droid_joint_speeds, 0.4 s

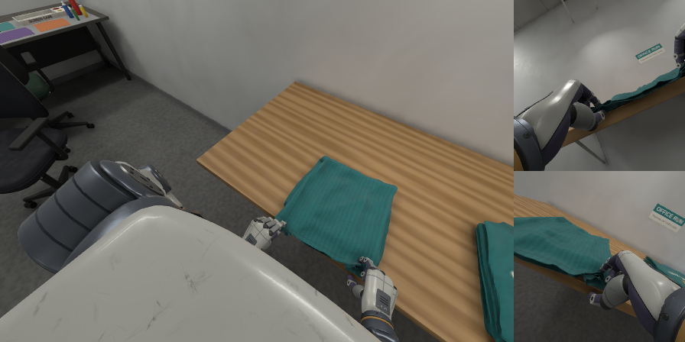R joints 35 54 -106 132 -46 -74 115, 353 -116 6, 43 27 -86, 89 1 45, 25, tips 15 19 124, 15 75 125, 6 44 75, -10 40 66, -21 39 59. L joints 15 44 -101 107 -98 -91 126, 325 118 8, 89 -25 -39, -40 0 -92, 0, tips 16 -43 122, 16 -58 125, 6 -45 63, -10 -43 56, -22 -42 51. Torso joints 708. Base. Head 39 54. Camera 107 46 610, 46 37 -81, 63 -78 0

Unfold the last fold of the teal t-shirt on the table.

[-0.03, -0.01, -0.01, -0.01, -0.07, -0.02, 0.01, 0.80, 0.000, 0.009, -0.001, 0.000, -0.009, 0.000, 0.000, 0.000, -0.003, 0.000, 0.000, 0.000, 0.000, 0.000, 0.000, 0.00, 0.00, 0.00, 0.00, 0.00, 0.00, 0.00, 1.00, 0.000, 0.000, 0.000, 0.000, 0.000, 0.000, 0.000, 0.000, 0.000, 0.000, 0.000, 0.000, 0.000, 0.000, 0.000, 0.000, 0.000, 0.000, 0.000, 0.00, 0.00]
